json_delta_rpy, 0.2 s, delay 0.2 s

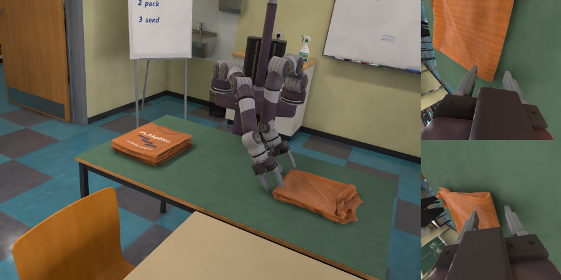R 582 161 40, 16 58 -80, -22 -77 -60, 60. L 390 212 41, 17 58 -79, -22 -76 -61, 60. Base. Camera 1955 93 820, -90 -15 -41, -21 97 10

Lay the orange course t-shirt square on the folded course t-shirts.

{"right": {"position": {"x": 1.9, "y": 6.9, "z": -1.4}}, "left": {"position": {"x": 1.5, "y": 6.9, "z": -1.4}}}
